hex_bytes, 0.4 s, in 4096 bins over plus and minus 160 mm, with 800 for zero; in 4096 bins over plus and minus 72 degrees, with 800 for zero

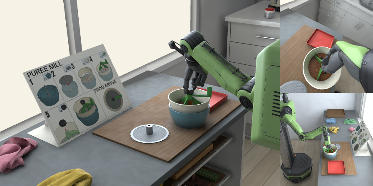R 162 617 1440, -30 95 -5, 65 24 72, 15, tips 15 26 124, 15 68 125, 7 44 72, -10 41 64. Base. Camera 764, -2 40 92, 100 5 0

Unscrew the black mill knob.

8187FD80282558847EFFF8098127FB8008008008018017CB8008017DF800800800
